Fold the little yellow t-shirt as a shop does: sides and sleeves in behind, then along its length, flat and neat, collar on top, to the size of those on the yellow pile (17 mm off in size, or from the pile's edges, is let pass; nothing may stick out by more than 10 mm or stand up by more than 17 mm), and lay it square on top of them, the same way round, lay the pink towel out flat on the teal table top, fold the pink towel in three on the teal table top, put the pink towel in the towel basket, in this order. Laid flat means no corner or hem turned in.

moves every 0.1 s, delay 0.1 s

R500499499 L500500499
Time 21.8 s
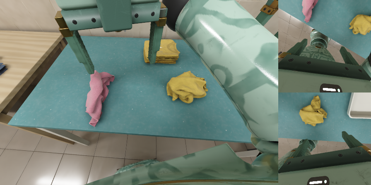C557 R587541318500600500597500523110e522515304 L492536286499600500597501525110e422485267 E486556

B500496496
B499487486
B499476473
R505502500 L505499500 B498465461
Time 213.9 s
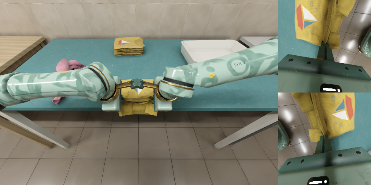C549 R516593314485590541499458591004e592521290 L482593313514590541501542409004e402551286 E500549

hold
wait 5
R500500499
hold
hold
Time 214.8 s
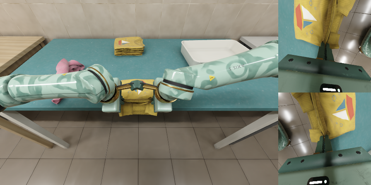C549 R515594313485590541499458591004e593523290 L482593313514590542501542409004e402551286 E500549

R501499499
hold
R500498499 L500498498
R500497498499500500500 L500497498
R500495497 L499495497499500501500
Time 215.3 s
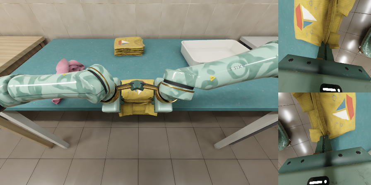C549 R516593313485590541499458591004e593523290 L482593313514590542501542409004e402551286 E500549

R501493496498500499500 L500494496498500501500
R501493495498500499500 L500493495498500500500
R500493496498500500500 L500493495498500500500
R500494496 L500494495498500500500
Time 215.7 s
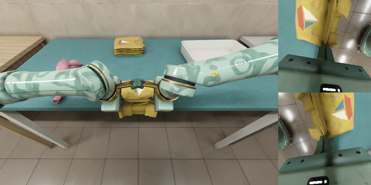C549 R516591312486591539499460592004e593522289 L482591312513591540501540408004e402549286 E500549

R500496495499501500500 L500496495
R500498495 L500498495499500500500
R500500495 L500500495
R500502495 L500502495
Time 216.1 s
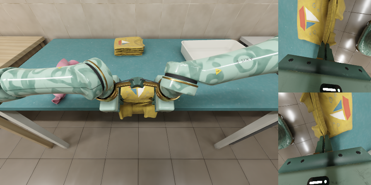C549 R516589310486592537500462593004e593521289 L482589310513592538501538407004e402547287 E500549

R500504495 L500504494
R500505494 L499505494
R501505494 L500505494
R501506495 L500505495
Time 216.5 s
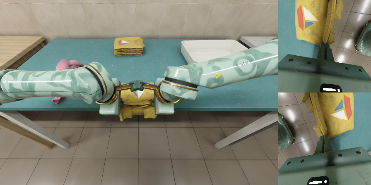C549 R516591308486592537500462593004e593522289 L482591307513592537501538407004e402548286 E500549

R500506495 L500506495
R500505496e500508501 L500505496
R500503497e501511501 L500504497
R500502498e501508501 L500502498
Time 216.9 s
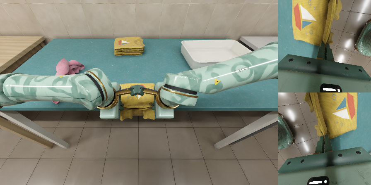C549 R516594306486592537499462593004e593524290 L482594306513592537501538407004e402549286 E500549

Re500503500
hold
hold
L500500499
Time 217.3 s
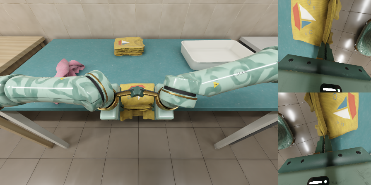C549 R516595306486592537500462593004e593527290 L482595306513592537501538407004e402550286 E500549

hold
hold
hold
hold
hold
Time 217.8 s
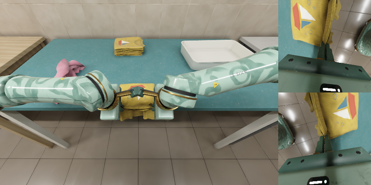C549 R516595306486592537500462593004e593527290 L482595305513592537501538407004e402550286 E500549

hold
R500495502499500500500 L500495502
R500490505 L500490506499500500500
R500486509499499500500 L500486510
R500483512498499500500 L500483512498500500500
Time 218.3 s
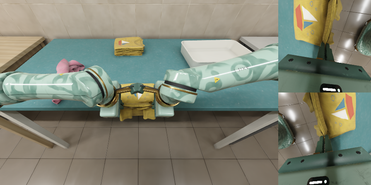C549 R516592307486592536499463593004e594526290 L482592307513592536501537407004e402549286 E500549

R500481514498500500500 L500481513498500500500
R500480514498500500500 L500480514498500500500
R500479515498500500500 L499480515
R500479515498500500500 L499479515498500500500e503491503
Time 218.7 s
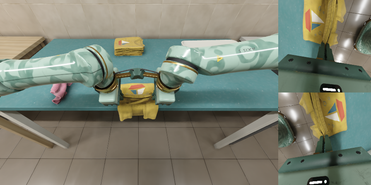C549 R516584314486593533499466594004e594522289 L482584313513593534501534406004e403543287 E500549

R500478516498500500500 L500478516498500500500
R500477517498500500500 L500477518498500500500
R500476519498500500500 L500476519498500500500
R500477519 L500476519
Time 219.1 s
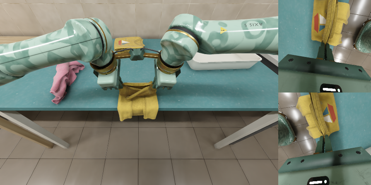C549 R516574321486594530499470595004e594518288 L482575321513594530501530405004e405538288 E500549

R500479520499500500500 L500479519499500500500
R499482520498500500500 L500482520498500500500
R499485520 L499485521
R500489521 L499489521499499500500
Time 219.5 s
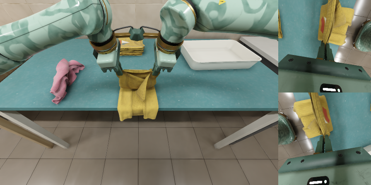C549 R515566330486595527498473596004e591514289 L482566330513595527501527404004e408533290 E500549

R500491522500500500500 L500491521
R500492522499500500500 L500492522500500500500
R500494523 L499494523
R500496523 L499496523
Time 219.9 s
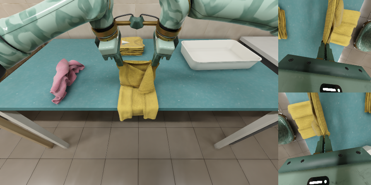C549 R515563340486596525498474597004e586513290 L482563339513596526501526403004e412531292 E500549

R500501522 L500500523
R500505522 L500505522
R500510521502500500500 L500510521502500500500
R500513521 L500513521
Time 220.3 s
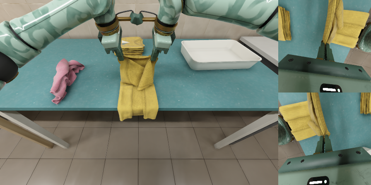C549 R515564350486596526498474597004e581515292 L481564349513596526501526403004e418532294 E500549

R500514520503500500500 L500514521503500500500
R500514519 L500515519
R500514518502501500500 L500515518503499500500
R500514518502501500500 L500514518
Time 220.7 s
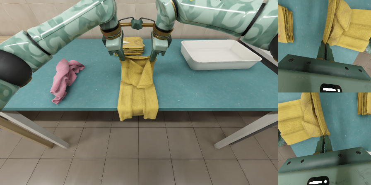C549 R515570358486595528498472596004e577519294 L481570358513595528501529404004e422537295 E500549

R500514519503500500500 L500514519502500500500
R500515518 L500515519503500500500
R500515518502500500500 L500516518
R500514517503500500500 L500515517503500500500
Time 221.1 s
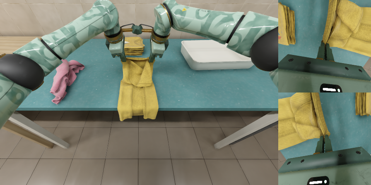C549 R515577367486594530499469595004e571524296 L481577366513594531501531405004e427540296 E500549

R500512515 L500513515
R500511512502500500500 L500511513502500500500
R500509509 L500509510
R501506506 L500506506502500500500
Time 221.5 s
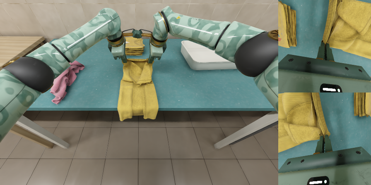C549 R515583373486593533498467594004e566529297 L481583373513594533501533406004e432543296 E500549

R500502503501500500500 L500502502
L499500500
hold
hold
hold
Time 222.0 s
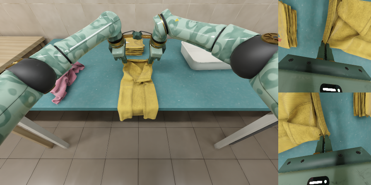C549 R515584374486593533498466594004e565530297 L481584374513593534501534406004e433544296 E500549

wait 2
B502500500
B505500500
B507500500
L500500500 B509500500
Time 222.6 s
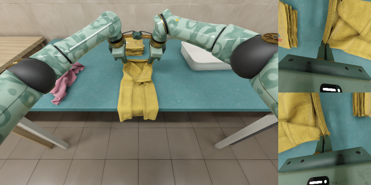C549 R515584374486593533498466594004e565530297 L481584374513593534501534406004e433544296 E500549

B511500500
B512500500
B513500500
B515500500
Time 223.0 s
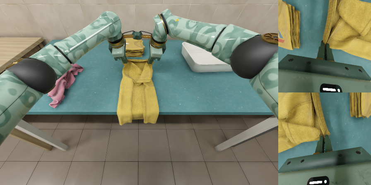C549 R515584374486593533498466594004e565530297 L481584374513593534501534406004e433544296 E500549

B515500500
B515500500
B515500500
B514500500
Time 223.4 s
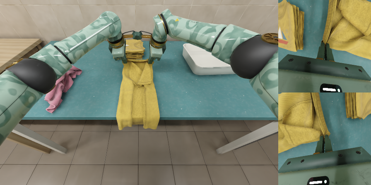C549 R515584374486593533498466594004e565530297 L481584374513593534501534406004e433544296 E500549

B512500500
B511500500
B510500500
B508500500
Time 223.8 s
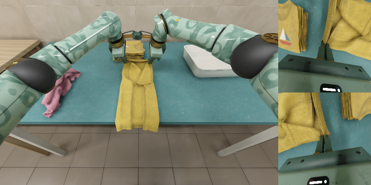C549 R515584374486593533498466594004e565530297 L481584374513593534501534406004e433544296 E500549

B506500500
hold
hold
hold
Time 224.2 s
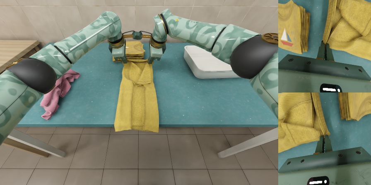C549 R515584374486593533498466594004e565530297 L481584374513593534501534406004e433544296 E500549

hold
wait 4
R500502502501500500500 L500502502501500500500
R500505504 L500505504
R500509507502500500500 L500509507502500500500
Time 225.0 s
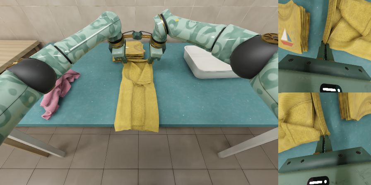C549 R515584375486593534498466594004e565531297 L481584374513593534501535406004e433544296 E500549

R500510508503500500500 L500510508503500500500
R500511508504501500500 L500511507503500500500
R500511507504501500500 L500511507503500500500
R501511505503500500500 L500511506503500500500
